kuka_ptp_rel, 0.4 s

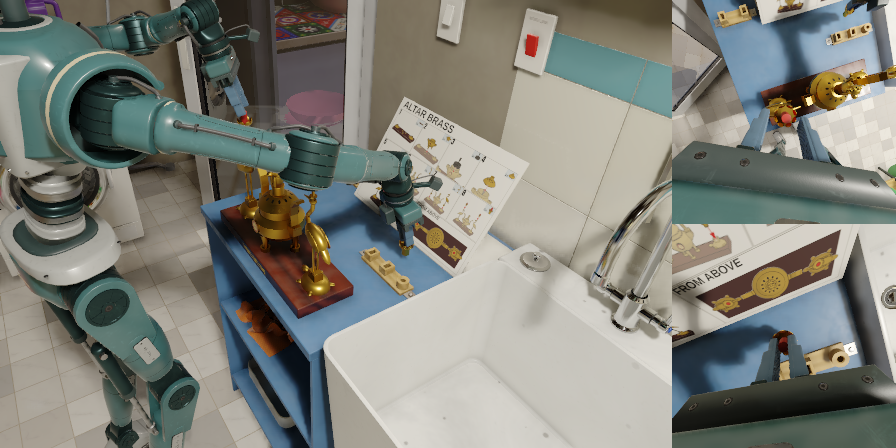R joints 75 57 -102 67 -99 52 39, 544 -476 69, 23 -11 -97, -40 -92 1, 12. L joints 82 6 -70 103 -108 98 46, 400 -89 320, 22 -23 -95, -71 -70 0, 41. Torso joints 498. Base. Camera -263 -976 786, 60 54 -59, 68 -74 2

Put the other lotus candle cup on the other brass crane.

R: PTP_REL {A1 7.87, A2 12.32, A3 1.11, A4 22.87, A5 -5.41, A6 9.28, A7 6.90}
R: GRIP(0.1)
L: PTP_REL {A1 1.69, A2 14.13, A3 1.05, A4 13.18, A5 6.90, A6 -0.26, A7 0.67}
SET_torso({t1 -3.5})
